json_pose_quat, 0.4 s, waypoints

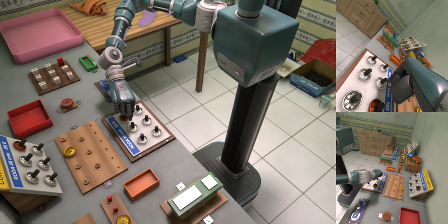R 449 -108 70, 15 28 -95, 5 96 29, 0, tips 21 44 80, 17 49 125, 6 44 74, -10 40 66, -22 39 60. Base. Camera 680 523 765, -37 -59 -71, -84 54 0
{"arm": {"position": [0.449, -0.108, 0.070], "rotation": [0.072, 0.035, 0.986, 0.143], "gripper": 0.000, "thumb": [0.021, 0.044, 0.080], "index": [0.017, 0.049, 0.125], "middle": [0.006, 0.044, 0.074], "ring": [-0.010, 0.040, 0.066], "little": [-0.022, 0.039, 0.060]}, "base": [0.000, 0.000, 0.000]}

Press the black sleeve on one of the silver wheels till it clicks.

{"arm": {"position": [0.449, -0.098, 0.051], "rotation": [0.073, 0.034, 0.986, 0.143]}, "base": [0.000, 0.000, -0.001]}
